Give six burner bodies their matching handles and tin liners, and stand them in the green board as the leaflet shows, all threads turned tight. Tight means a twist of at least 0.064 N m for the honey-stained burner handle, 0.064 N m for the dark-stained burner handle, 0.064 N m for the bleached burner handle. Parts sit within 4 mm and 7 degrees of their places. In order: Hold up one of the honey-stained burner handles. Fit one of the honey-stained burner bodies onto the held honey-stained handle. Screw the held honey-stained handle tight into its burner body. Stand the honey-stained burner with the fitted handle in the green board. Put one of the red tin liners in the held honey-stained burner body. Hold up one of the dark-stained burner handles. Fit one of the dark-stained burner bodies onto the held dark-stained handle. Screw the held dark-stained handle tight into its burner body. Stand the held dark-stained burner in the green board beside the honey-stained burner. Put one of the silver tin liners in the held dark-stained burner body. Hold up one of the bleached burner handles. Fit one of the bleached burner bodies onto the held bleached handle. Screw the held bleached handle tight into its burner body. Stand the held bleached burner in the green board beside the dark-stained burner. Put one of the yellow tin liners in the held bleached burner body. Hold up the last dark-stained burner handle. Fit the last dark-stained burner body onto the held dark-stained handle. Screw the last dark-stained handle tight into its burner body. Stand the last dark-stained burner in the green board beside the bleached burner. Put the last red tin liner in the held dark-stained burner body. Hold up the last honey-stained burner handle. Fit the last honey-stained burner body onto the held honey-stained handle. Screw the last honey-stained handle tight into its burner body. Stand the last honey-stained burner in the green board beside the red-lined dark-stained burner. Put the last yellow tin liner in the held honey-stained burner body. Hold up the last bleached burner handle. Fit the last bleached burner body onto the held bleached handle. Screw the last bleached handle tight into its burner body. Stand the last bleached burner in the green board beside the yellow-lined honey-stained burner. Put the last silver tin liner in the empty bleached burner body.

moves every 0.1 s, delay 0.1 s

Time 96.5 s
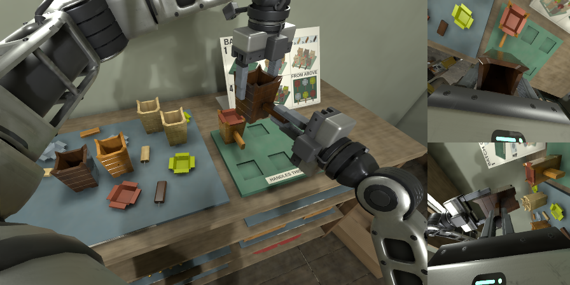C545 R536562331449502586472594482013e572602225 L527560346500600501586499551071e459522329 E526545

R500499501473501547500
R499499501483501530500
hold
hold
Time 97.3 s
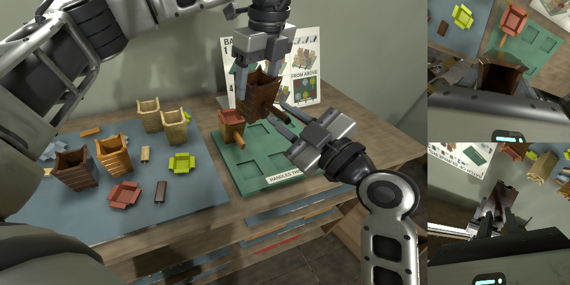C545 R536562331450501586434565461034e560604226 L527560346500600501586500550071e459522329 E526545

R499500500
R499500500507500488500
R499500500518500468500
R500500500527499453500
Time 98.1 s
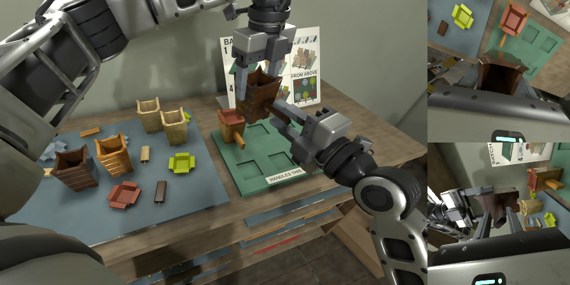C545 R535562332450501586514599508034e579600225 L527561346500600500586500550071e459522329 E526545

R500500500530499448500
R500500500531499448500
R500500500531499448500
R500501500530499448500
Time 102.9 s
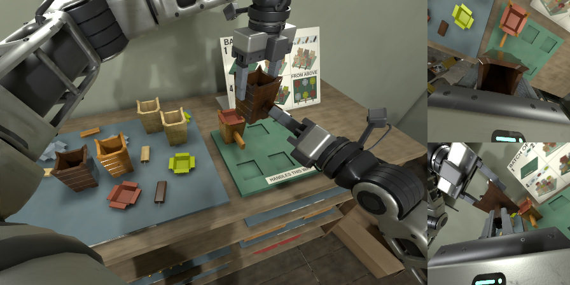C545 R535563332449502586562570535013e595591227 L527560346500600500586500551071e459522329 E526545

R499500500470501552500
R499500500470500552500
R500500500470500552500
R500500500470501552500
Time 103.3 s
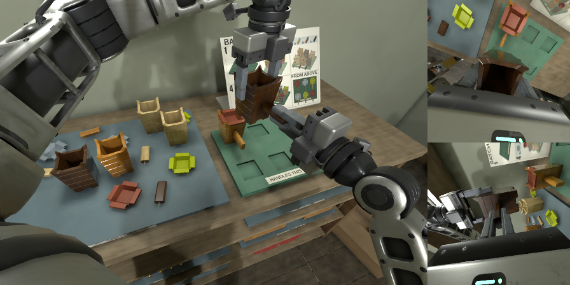C545 R535563332449501586491599493013e578600225 L527561346500600500586500551071e459522329 E526545

R499500500470501552500
R499500500477500540500
R500500500489500520500
hold
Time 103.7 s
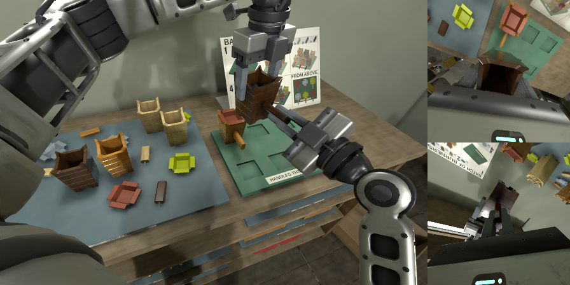C545 R535563332449501586435565461013e558604226 L527561346500600500586500550071e459522329 E526545

hold
hold
R500499500500500500521
hold
hold
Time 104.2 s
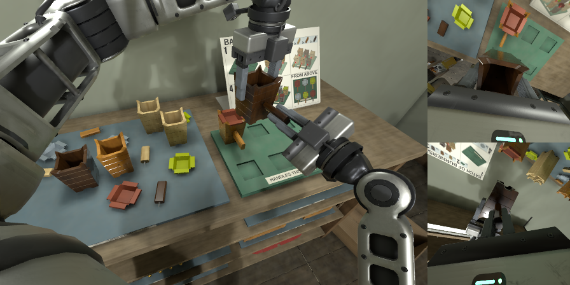C545 R535562332449501586434564461030e558604226 L527561346500600500586500550071e459522329 E526545

hold
R500500500507499488500
R499500500519499467500e533497498
R500500500528500453500
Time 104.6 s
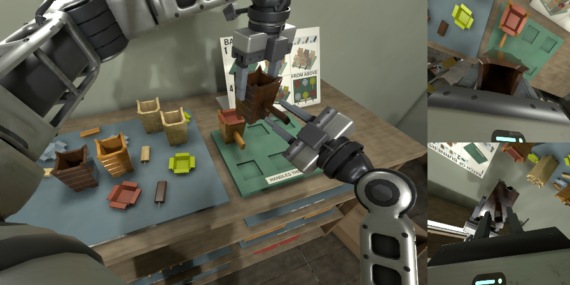C545 R535562332449501586451581470034e565604226 L527561346500600500586500550071e459522329 E526545

R500500499530500449500
R500500499530499448500
R500500500531499447500
R500500500531499448500
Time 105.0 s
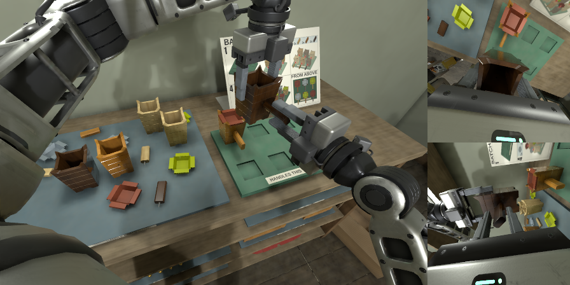C545 R535562332449501586515599507034e579600225 L527561346500600500586500550071e459523329 E526545

R500500499530499448500
R500500499530499448500
R500500500530498448500
R500500500530498448500
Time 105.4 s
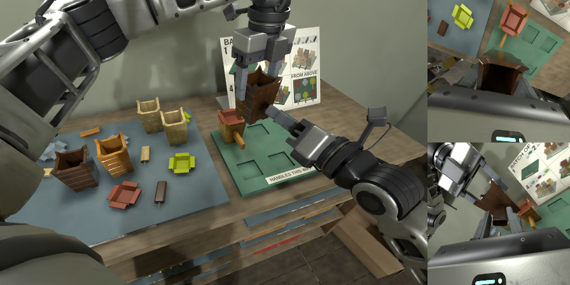C545 R535562332449502586576549544034e595591227 L527561346500600500586500550071e459523329 E526545

R500500500531499448500
R500500499531499449500
R500500499530499449500
R500500500530499448500
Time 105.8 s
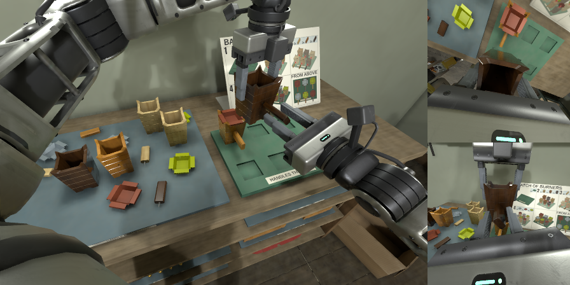C545 R535562332449501586575452545034e608578230 L527561346500600500586500550071e459523329 E526545

R500500500531499448500
R500500500531499448500
R500500500530499449500
R500500500530499449500
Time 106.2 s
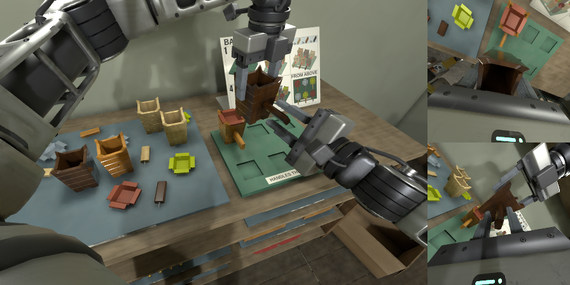C545 R535562332449501586523404515034e612572232 L527561346500600500586500550071e459523329 E526545

R500500500530499448500
R500500500531499448500
R500500500531499449500e508473509
R500500500530499449500
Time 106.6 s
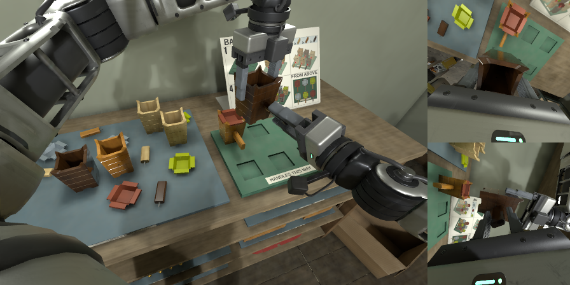C545 R535562332449501586450418472034e616562236 L527561346500600500586500550071e459522329 E526545

R500500500530499448500
R500500500530499448500
R500500500530499449500
R500500500531498449500
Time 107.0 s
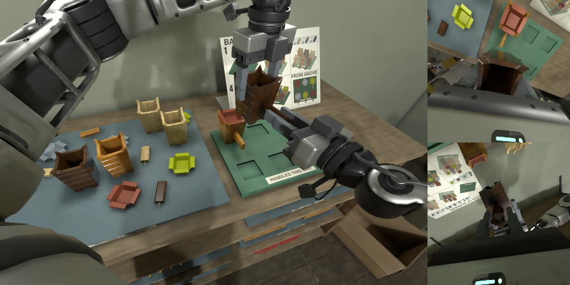C545 R535562332449502586414505449034e619546241 L527561346500600500586500550071e459522329 E526545

R500500500531498448500
R500500500524499459466
R500499500511500480500
hold
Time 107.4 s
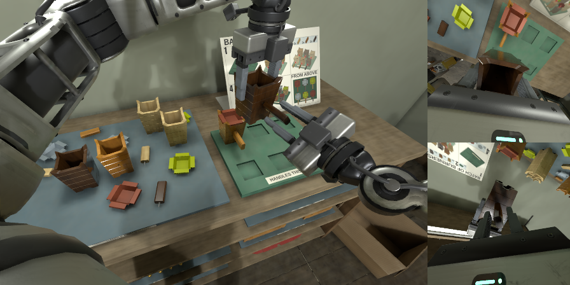C545 R535562332449502586435564460034e618537244 L527561346500600500586500550071e459522329 E526545

hold
hold
hold
R499501500493500512500
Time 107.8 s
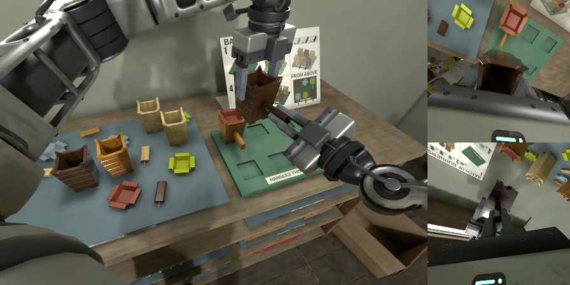C545 R535562332449502586435565460013e618536245 L527561346500600500586500551071e459523329 E526545

R499501500481501532500
R500501500472501547500
R500500500469501551500
R499500500469501552500e500527490
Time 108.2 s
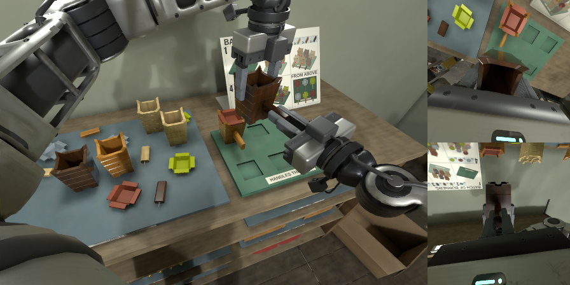C545 R535562332449501586415512449013e618544242 L527561346500600500586500550071e459523329 E526545

R499500500469501552500
R499501500469500552500
R499500499469500552500
R499500499469500552500
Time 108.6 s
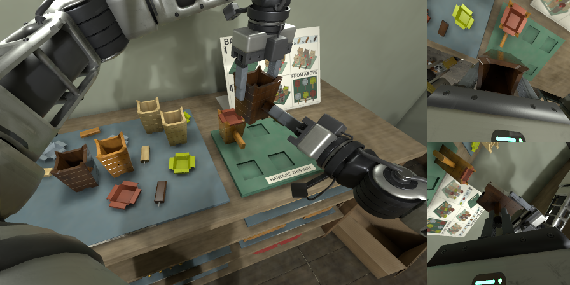C545 R535562332449501586438430465013e617556237 L527561346500600500586500550071e459522329 E526545

R498500499469500551500
R498500500469500551500
R498500500469500552500
R498500499469500552500
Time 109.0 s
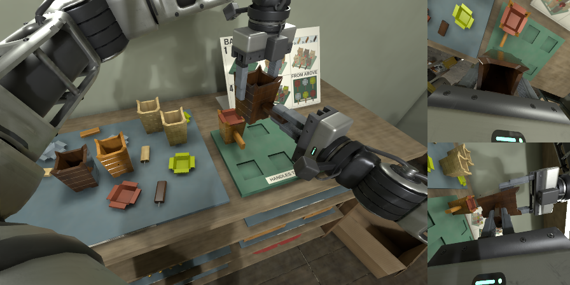C545 R535562332449502586518402512013e613569233 L527560346500600500586500550071e459522329 E526545

R498499499469500552500
R497499500470500552500
R497499500470500552500
R498499500469500552500
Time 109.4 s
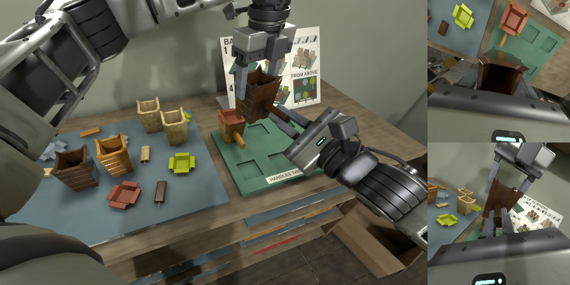C545 R535562332449501586572446543013e609576231 L527560346500600500586500550071e459522329 E526545

R498499500469500552500e484518496
R498499500470500552500
R498499500470501551500
R499499500469500551500
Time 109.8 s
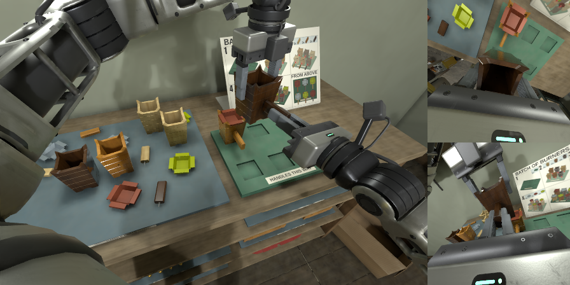C545 R535563332449502586582532547013e601586228 L527560346500600500586500551071e459522329 E526545

R499499500469500552500
R499499500470501552500
R499499500470501552500
R499499500470501552500
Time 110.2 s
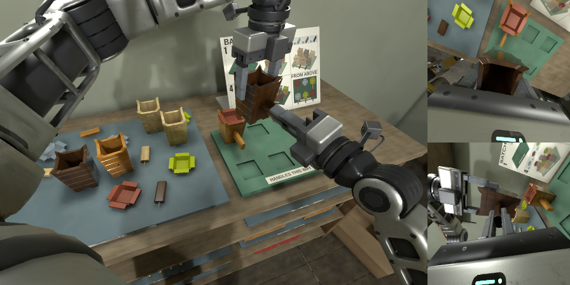C545 R535562332449502586530594515013e587596226 L527560346500600500586500551071e459522329 E526545

R499500501470501552500
R499500501470500552500e458511501
R499500500470500552500
R499500500476500540500
